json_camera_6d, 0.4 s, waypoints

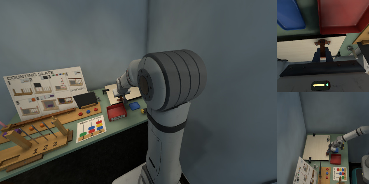R -139 32 718, -26 37 90, -90 25 -36, 16. Base. Camera 515, 0 -82 -58
{"arm": {"position": [-0.139, 0.032, 0.718], "rotation": [0.351, 0.898, -0.266, -0.901, 0.247, -0.358], "gripper": 0.016}, "base": [0.000, 0.000, 0.000]}

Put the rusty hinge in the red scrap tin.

{"arm": {"position": [-0.139, 0.022, 0.711], "rotation": [0.351, 0.898, -0.264, -0.900, 0.247, -0.358], "gripper": 0.010}, "base": [0.000, 0.000, 0.000]}
